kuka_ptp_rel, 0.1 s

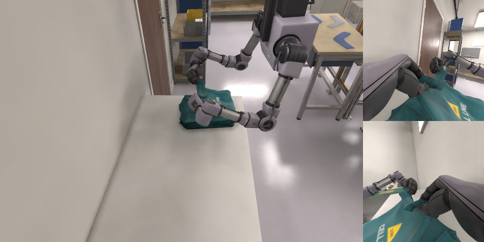R joints 11 15 104 93 -81 -19, 454 -94 1010, -29 79 -54, 66 57 49, 0, tips 13 43 122, 21 55 126, 5 57 126, -11 48 122, -29 50 109. L joints 11 14 104 93 -82 -19, 455 93 1010, -30 -79 -54, -66 58 -48, 0, tips 13 -39 123, 21 -54 125, 5 -54 126, -11 -49 122, -28 -49 109. Torso joints 504. Base. Camera 542 1221 1868, 2 -74 -67, -100 2 -6

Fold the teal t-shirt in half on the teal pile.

SET_base({forward 6.8, left 0.0, turn_left 0.03})
